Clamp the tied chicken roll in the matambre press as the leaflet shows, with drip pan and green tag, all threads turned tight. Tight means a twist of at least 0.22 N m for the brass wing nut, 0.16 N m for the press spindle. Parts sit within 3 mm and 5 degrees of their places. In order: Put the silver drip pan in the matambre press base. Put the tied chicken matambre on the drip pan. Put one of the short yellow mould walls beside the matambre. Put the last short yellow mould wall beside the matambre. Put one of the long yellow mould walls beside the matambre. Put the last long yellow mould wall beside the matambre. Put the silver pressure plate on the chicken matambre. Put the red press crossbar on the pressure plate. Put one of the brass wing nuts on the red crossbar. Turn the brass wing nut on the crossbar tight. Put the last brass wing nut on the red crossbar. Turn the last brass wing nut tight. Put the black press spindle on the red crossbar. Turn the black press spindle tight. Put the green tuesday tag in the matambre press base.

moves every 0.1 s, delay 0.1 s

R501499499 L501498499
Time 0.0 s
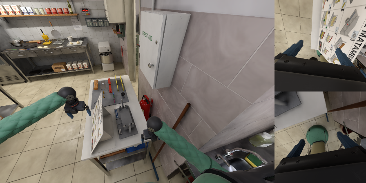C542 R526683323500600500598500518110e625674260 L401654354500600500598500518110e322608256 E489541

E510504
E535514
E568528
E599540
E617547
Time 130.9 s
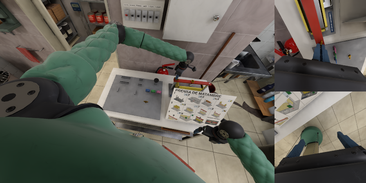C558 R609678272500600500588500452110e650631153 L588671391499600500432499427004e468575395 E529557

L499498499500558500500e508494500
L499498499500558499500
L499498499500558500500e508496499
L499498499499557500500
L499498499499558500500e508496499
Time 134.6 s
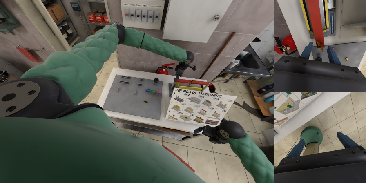C558 R609678272500600500588500452110e650631153 L588671391499600500458500409050e468576395 E529557

L499498500500442499500e502510498
L499498500501444499500
L498499499501444500500
L498499499500442500500e503514496
L499498500500443500500
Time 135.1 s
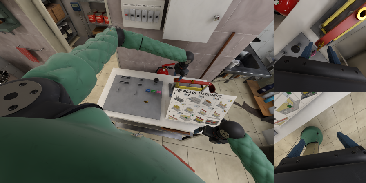C558 R609677272500600500588500452110e650631153 L588671391499600500557501418050e466581394 E529557

L498499500500443500500e503511497
L498500499500442500500
L499498500501443500500e502512496
L499498499501443500500
L498498499500443500500e502513496
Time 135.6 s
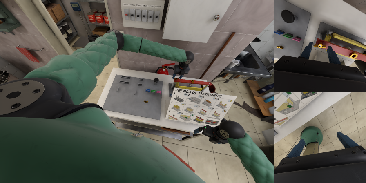C558 R609678272500600500588500452110e650631153 L588671391499600500600501507050e465586393 E529557

L498499499500442499500
L499499500501443499500e502515495
L499499499501446500500
L499498500500465500500
hold
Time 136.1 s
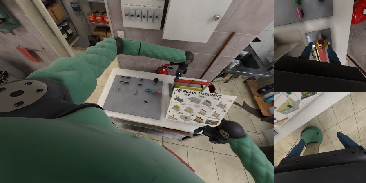C558 R609678272500600500588500452110e650631153 L588671391499600500547500588050e464593391 E529557

hold
hold
L498498499500500500460
L498498499500500500460
L499499499500500500460
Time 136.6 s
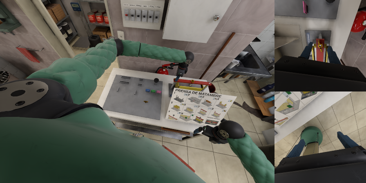C558 R609678272500600500588500452110e650631153 L588671391499600500536500593042e463594391 E529557

L499499500500500500469e506498500
hold
hold
L498498500501504500500
L498498500500523500500
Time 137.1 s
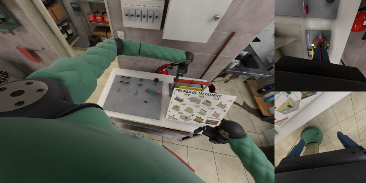C558 R609678272500600500588500452110e650631153 L588671391499600500536501593004e463593391 E529557

L498498500500544500500e507491502
L499498499500554500500
L499498499500558500500e508489502
L499498500500558500500
L499498500500557500500e508489502
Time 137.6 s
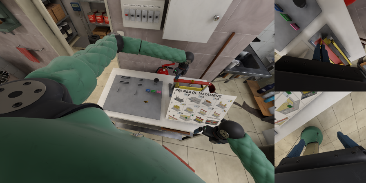C558 R609678272500600500588500452110e650631153 L588671391499600500593500536004e464589392 E529557

L498498500499557500500
L499498500499557500500e508489502
L499498500500556500500
L499498500500557500500e509491501
L499498500500557500500
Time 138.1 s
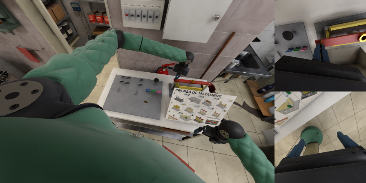C558 R609678272500600500588500452110e650631153 L588671391500600500580500439004e466582394 E529557

L499498500500558500500e509491501
L499498500500557500500
L499498499500557500500e509493500
L499498499500558500500
L499498499500557500500e509493500
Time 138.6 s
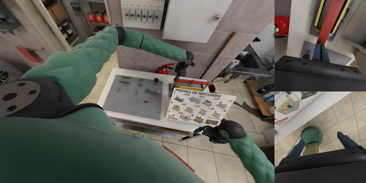C558 R609678272500600500588500452110e650631153 L588671391500600500488500401004e467578395 E529557

L499498499500558500500
L499498499500558500500
L499498499500558500500e508496499
L499498499500557500500
L499498499500558500500e508493500
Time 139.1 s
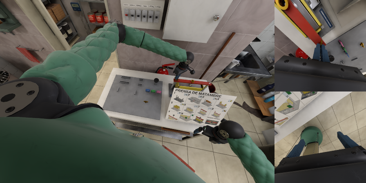C558 R609678272500600500588500452110e650631153 L588672391499600500409499459004e469574395 E529557

L499498499500558500500
L499498499500558500500e508497499
L499498499499557500500
L498498499499557500500e509497499
L498498499499557500500
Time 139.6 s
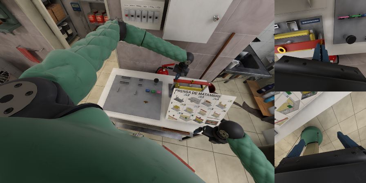C558 R609678272500600500588500452110e650631153 L588672391499600500419499559004e470571395 E529557

L498498499500557500500e507496500
L499498499499553500500
L499498499499535500500
L499498499500513500500
hold
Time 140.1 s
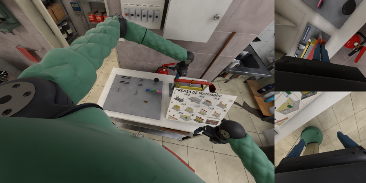C558 R609677272500600500588500452110e650631153 L588671390499600500487500599004e471567396 E529557

hold
L498498499500500500540
L498498499500500500540
L498498499500499500540
L498498500500499500538
hold
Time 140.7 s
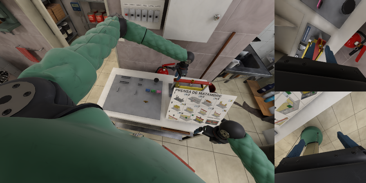C558 R609677272500600500588500452110e650631153 L588671390499600500487499599043e471567396 E529557

hold
L499499500
hold
L499498499500488499500
L498498499500466499500e505506498
L498499499500449500500
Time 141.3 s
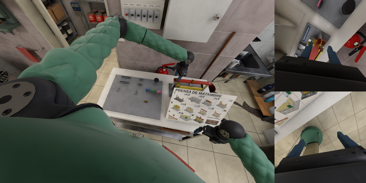C558 R609677272500600500588500452110e650631153 L588671391499600500481500598050e471567396 E529557

L499499499500443500500e505508498
L498500499500443500500
L499497501501443500500e504509498
L498498500501443500500
L499498499500443500500e504508498
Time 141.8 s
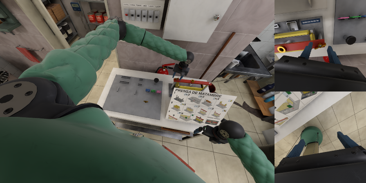C558 R609678272500600500588500452110e650631153 L588671391499600500408499539050e470570396 E529557

L498500499500442500500
L499498500500442500500e504509498
L498499499500443500500
L499498499501442500500e503508498
L498499499501442500500
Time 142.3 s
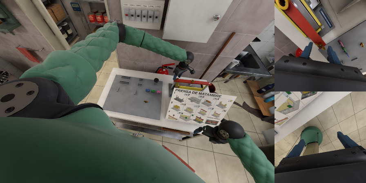C558 R609678272500600500588500452110e650631153 L588671391499600500419499441050e468574395 E529557

L499498500500444500500
L498499499500442500500e503512497
L498499499500443500500
L499498500501443500500e503510497
L499499500500442500500
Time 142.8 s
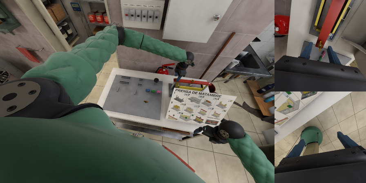C558 R609678272500600500588500452110e650631153 L588671391499600500509500400050e467578395 E529557

L499499499500444500500e503511497
L498499499500442500500
L499498500501442500500e502511497
L498499500501442500500
L498498500501443500500e502512496
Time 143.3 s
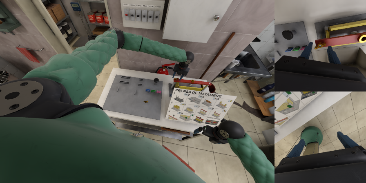C558 R609678272500600500588500452110e650631153 L588671391499600500590501457050e466583394 E529557

L498499499500442499500
L499498499501442499500e503513496
L498500499500443500500
L499498500500442500500e504513496
L498500500500442500500
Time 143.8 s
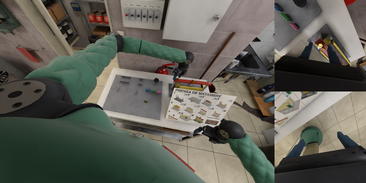C558 R609678272500600500588500452110e650631153 L588671391500600500583500555050e464589392 E529557

L499498500501456500500
L498499499501477500500
L499498499
hold
hold
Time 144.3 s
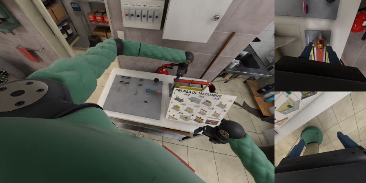C558 R609677272500600500588500452110e650631153 L588671391499600500535500594050e463594391 E529557

L498499500500500500460
L498499499500500500460
L498498499500500500460
L499498499500500500475
hold
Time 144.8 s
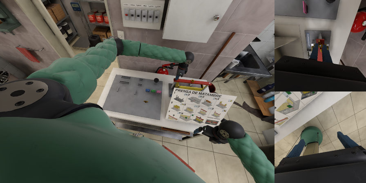C558 R609677272500600500588500452110e650631153 L588671391499600500535500594005e463593391 E529557

hold
L499498500500513499500e506497500
L499498500500534499500
L499498500500551500500e508487503
L499498499499557500500
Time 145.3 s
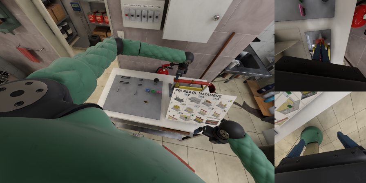C558 R609678272500600500588500452110e650631153 L588672391499600500555500584004e464592391 E529557

L499498499499558500500e508487503
L499498499500557500500
L499498499500557500500
L498498499499558500500e508491501
L498498499499559500500
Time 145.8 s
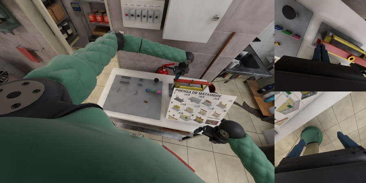C558 R609678272500600500588500452110e650631153 L588671391499600500600501497004e465585393 E529557

L499498499499557500500e509491501
L499498499500558500500
L499498499500558500500e509491501
L499498499500557500500
L499498499500558500500
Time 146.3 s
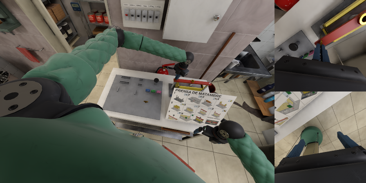C558 R609678272500600500588500452110e650631153 L588672391500600500548500412004e467580394 E529557

L499498499500558500500e509494500
L498498499500558500500
L498498499500557500500e509494500
L498498499500557501500
L499498499500558501500e510496499
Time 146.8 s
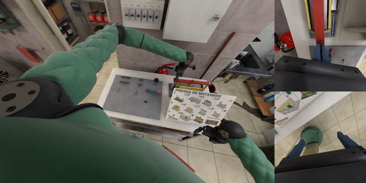C558 R609678272500600500588500452110e650631153 L588672391500600500449500414004e468575395 E529557

L499498499500558500500e509496499
L499498499500558500500
L498498500500557500500e507494500
L498498500500558500500
L499498500499558500500
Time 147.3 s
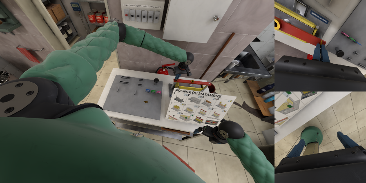C558 R609678272500600500588500452110e650631153 L588672391499600500400499500004e470572395 E529557

L499498499499557500500e508497499
L499498499500557500500
L499498499500557500500
L499498500500557500500e507498499
L499498500499545500500
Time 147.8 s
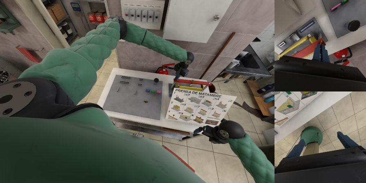C558 R609678272500600500588500452110e650631153 L588672390499600501450499586004e471569396 E529557

L499498500499523500500
hold
hold
L499498500500500500540
L499498499500500500540
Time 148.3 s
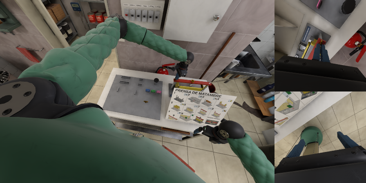C558 R609678272500600500588500452110e650631153 L588672391499600500488500599004e471567396 E529557

L499498499500499500540
L498498500500499500540
L498499500
hold
L498499500501496500500
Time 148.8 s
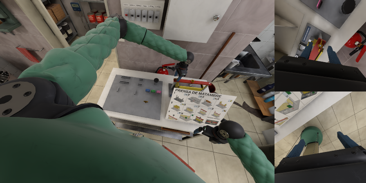C558 R609678272500600500588500452110e650631153 L588672391499600500488500599050e471568396 E529557

L498498500501477500500e504503499
L499498499500456499500
L499499499500445499500e504509498
L498499500500444500500
L498498500500442500500e505508498
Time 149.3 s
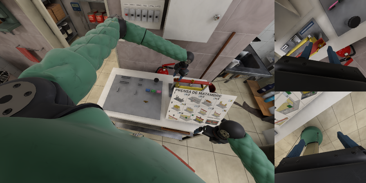C558 R609677272500600500588500452110e650631153 L588671391500600500440500580050e470568396 E529557

L498499499500443500500
L499498499501443500500e504509498
L499499499501443500500
L499499499500442500500e504508498
L498499499500443500500
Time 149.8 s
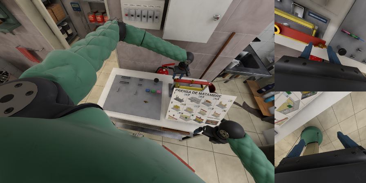C558 R609678272500600500588500452110e650631153 L588672391500600500401500489050e469572395 E529557

L498498500500442500500
L498499499500443500500e503512497
L499498500500442500500
L499498500501442500500e504508498
L498499499500442500500
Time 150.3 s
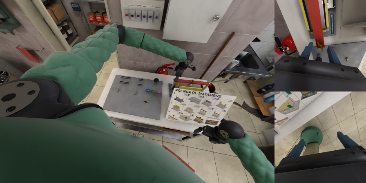C558 R609678272500600500588500452110e650631153 L588672391499600500457500410050e468576395 E529557

L499498499500442500500
L499499500500443500500e503510497
L499499500501442500500
L498499499501443500500
L498499499500443500500e502515496
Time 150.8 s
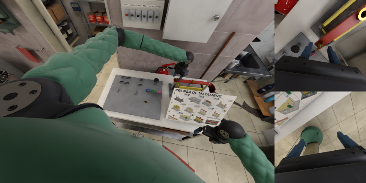C558 R609678272500600500588500452110e650631153 L588672391499600500557500418050e467580394 E529557

L498498500500443499500
L499499500501443500500e503510497
L498499499500443500500
L499498499500442500500
L498499500500443500500e502515495
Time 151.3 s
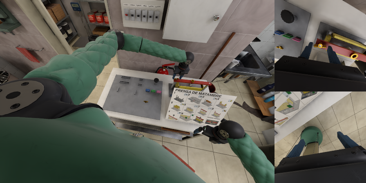C558 R609677272500600500588500452110e650631153 L588671391499600500600501507050e465585393 E529557

L499499500501443500500
L499498500501443500500e503511496
L498499498501447500500
L498498500501466500500
hold
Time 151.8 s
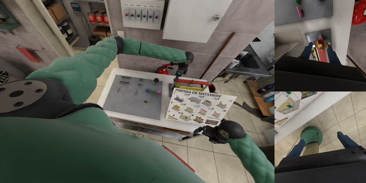C558 R609678272500600500588500452110e650631153 L588671391499600500546500589050e464592391 E529557

L499498500500498499500
hold
L499499499500500500494
L499499499
hold
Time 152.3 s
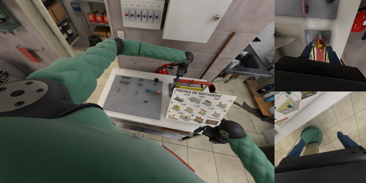C558 R609678272500600500588500452110e650631153 L588672391499600500536500593050e464593391 E529557

L498498500500500500494
hold
L498498500500500499494
hold
L499499499500500500494
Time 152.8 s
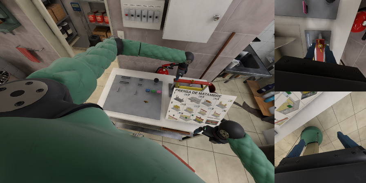C558 R609678272500600500588500452110e650631153 L588671391499600500536500593032e463593391 E529557

hold
L499499499500501500494
hold
L498498500500500500494
hold
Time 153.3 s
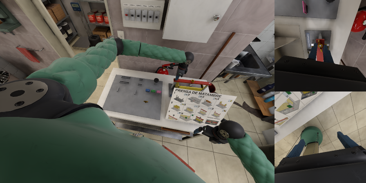C558 R609678272500600500588500452110e650631153 L588672391499600500536500593020e463593391 E529557

L499498500500500500495
hold
L499499499500500500497
hold
hold
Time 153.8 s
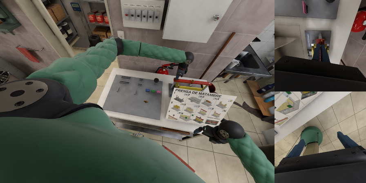C558 R609678272500600500588500452110e650631153 L588672391499600500536500593005e464593391 E529557

L498499500500503499500
L498499500500519499497e506495501
L498499500500537500500
L499499500500547500500
L499499500500549500504e508491502
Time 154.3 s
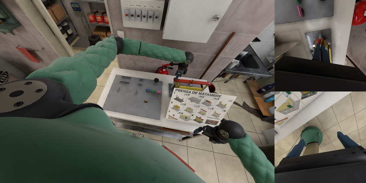C558 R609678272500600500588500452110e650631153 L588672391500600500559500581004e464591392 E529557

L499499500500549500500
L498499500500549500500e508490502
L498499500500549500500
L498499500500549500500
L499499500500550500500e508492501
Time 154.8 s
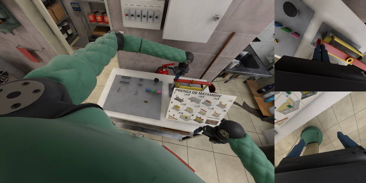C558 R609678272500600500588500452110e650631153 L588672391500600500600500506004e465585393 E529557

L499499500500547500500
L499499500500540500500
L499499500500534500500e507495500
L499499500500531500500
L499499500500530500500
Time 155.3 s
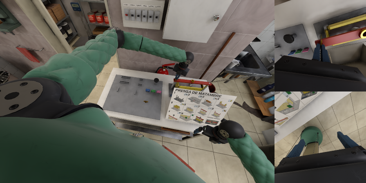C558 R609677272500600500588500452110e650631153 L588672391500600500576500435004e466581394 E529557

L499499500500529500500
L499499500500528500500
L499499499500520500504e507498499
hold
L498499499500504500504
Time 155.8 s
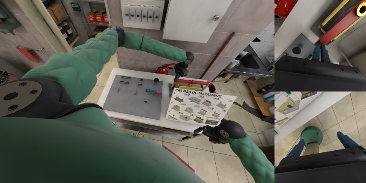C558 R609678272500600500588500452110e650631153 L588672391499600500540500408006e467580394 E529557

hold
hold
hold
L499499499500502500518
hold
